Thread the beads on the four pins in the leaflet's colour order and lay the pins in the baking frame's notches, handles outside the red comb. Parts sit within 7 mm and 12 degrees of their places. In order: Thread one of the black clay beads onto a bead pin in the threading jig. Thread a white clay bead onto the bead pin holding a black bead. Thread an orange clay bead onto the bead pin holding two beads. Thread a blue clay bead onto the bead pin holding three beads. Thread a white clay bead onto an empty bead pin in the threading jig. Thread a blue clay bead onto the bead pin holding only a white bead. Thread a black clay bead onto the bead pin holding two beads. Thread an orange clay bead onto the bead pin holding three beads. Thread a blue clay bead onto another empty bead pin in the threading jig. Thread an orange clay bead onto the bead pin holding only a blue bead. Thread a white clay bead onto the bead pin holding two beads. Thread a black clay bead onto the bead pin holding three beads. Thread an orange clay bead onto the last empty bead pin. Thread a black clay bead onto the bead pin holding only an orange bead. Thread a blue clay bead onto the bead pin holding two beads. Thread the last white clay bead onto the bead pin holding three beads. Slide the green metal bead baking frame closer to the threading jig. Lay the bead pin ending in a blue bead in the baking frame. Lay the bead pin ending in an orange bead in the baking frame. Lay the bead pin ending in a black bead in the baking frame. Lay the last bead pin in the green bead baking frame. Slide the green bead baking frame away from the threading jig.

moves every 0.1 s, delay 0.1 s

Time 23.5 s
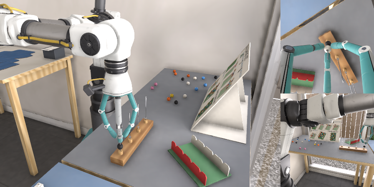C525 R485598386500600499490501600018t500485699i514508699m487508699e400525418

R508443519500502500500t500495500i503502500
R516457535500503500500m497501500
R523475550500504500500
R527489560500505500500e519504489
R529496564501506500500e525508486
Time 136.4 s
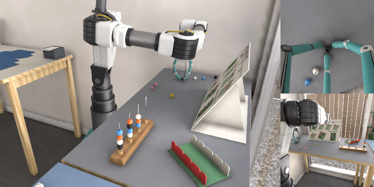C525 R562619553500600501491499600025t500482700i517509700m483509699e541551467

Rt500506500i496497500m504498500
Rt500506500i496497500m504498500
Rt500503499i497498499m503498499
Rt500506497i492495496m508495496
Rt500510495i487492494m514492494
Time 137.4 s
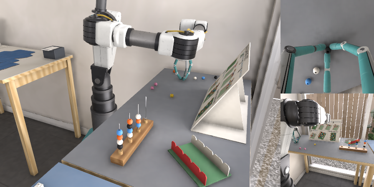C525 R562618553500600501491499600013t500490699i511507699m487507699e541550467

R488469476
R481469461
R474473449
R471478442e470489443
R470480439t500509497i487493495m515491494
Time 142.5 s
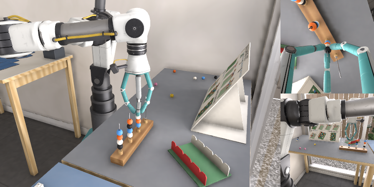C525 R497596415500600500490500600013t500489699i511507699m487507699e409533412

R500481502t500499500i501501500m499501500
R501467506500499500500t500498500i501501500m499501500
R503457514500498500500t500498500i502501500m498501500e515505493
R509461532500494500500t500493500i505503500m496502500
R515473549500491500500i504502500
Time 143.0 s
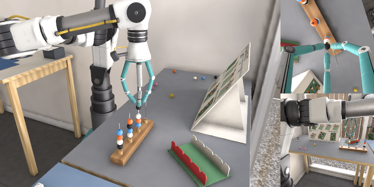C525 R498585418501600500489500599020t500486700i513509699m484509699e411533411

R520487562500488501500i503501500m499501500
R522495568500487501500
R522500570500486501500
R521503571501486500500
R521505570501486500500
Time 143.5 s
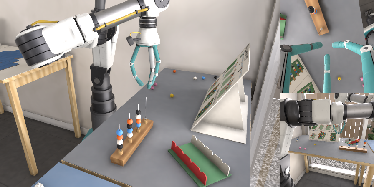C525 R507581443500600499472501596028t500480700i517510699m482510699e431536404

R521507570501487500500
R522508570501487500500
R522510570501487500500e585513510
R521511570501486500500e584510517
R521511570501486500500e580500523
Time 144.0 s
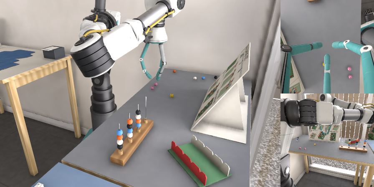C525 R517584472500600500454500589028t500480700i517510699m482510699e467542403

R521511570500486500500e576489528
R521511570500487500500e572486533
R521511570500487499500e568483538
R521512569501487499500e563488542
R521512569501486499500e560493547
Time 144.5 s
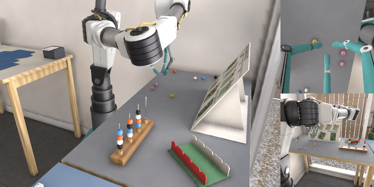C525 R526590500500600499437500578028t500480700i517510699m482510699e502539416

R521512569501486500500e557499551
R521512569501486500500
R521512569501487500500
R521512569501487499500
R521512569501487499500
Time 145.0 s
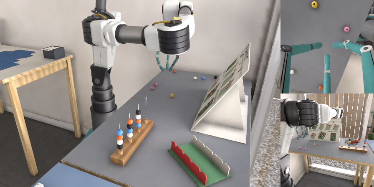C525 R535595529499600500423499564028t500480700i517510699m482510699e527537440

R521512569501486499500
R521512569500486499500
R521512569500486499500
R521512569500487499500
R521512569501487499500
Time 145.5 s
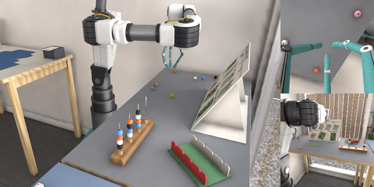C525 R545600557499600499412500548028t500480700i517510699m482510699e542539467

R521513568501487499500
R520516564501487499500
R518518556501487499500
R512519540501490499500
R507518524501493499500
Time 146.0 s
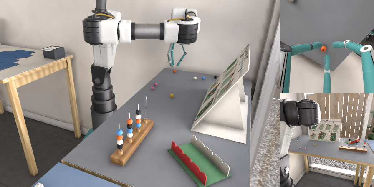C525 R553607583499600499405499531028t500480700i517510699m482510699e547541494

R503512511501496499500
hold
R499501502
hold
hold
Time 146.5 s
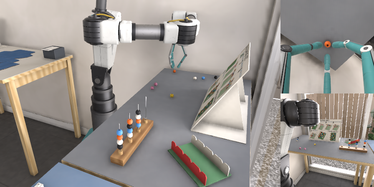C525 R555611587500600500403500526028t500480700i517510699m482510699e547544499

hold
R499503500
R499507500
R498514500
R498518500500499499500
R499518500
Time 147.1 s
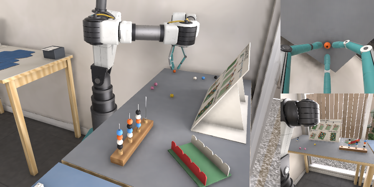C525 R555614587500600500403500526028t500480700i517510699m482510699e547545499

R499514500
R499508501500500500500
hold
hold
hold
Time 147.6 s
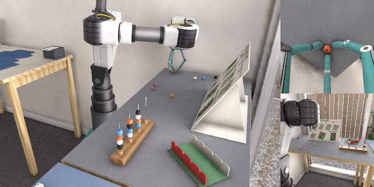C525 R554619587500600500403500525028t500480700i517510699m482510699e547548498

hold
Rt500505500i496497500m504498500
hold
Rt500505500i496498500m504498500
Rt500505500i496498500m504497500
Rt500505500i496498500m504497500
Rt500501500i499499500m501499500
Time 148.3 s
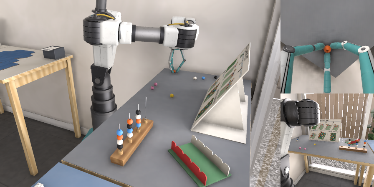C525 R554619587500600500403500525016t500486700i513508700m487508700e547548498

Rt500505498i494496498m506497498
Rt500509496i489493495m511494495
Rt500511496i486491494m515492494
Rm514492494
Ri485492494m513492495
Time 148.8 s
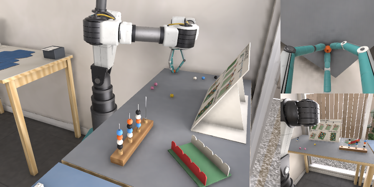C525 R554619587500600500403500525013t500489699i512507699m488507699e547548498

R500497501
R499492500
R499483498
R495476489500503500500
R491471474500506500500
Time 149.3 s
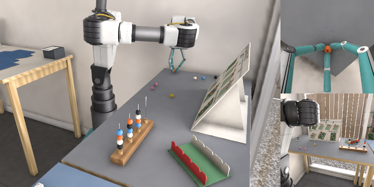C525 R554617587500600500403500525013t500489699i512507699m488507699e547547498

R485472458500510500500
R482477444499513500500
R479482437499514501500
R478485434499515501500i486491494m513494495
R478486434499515501500
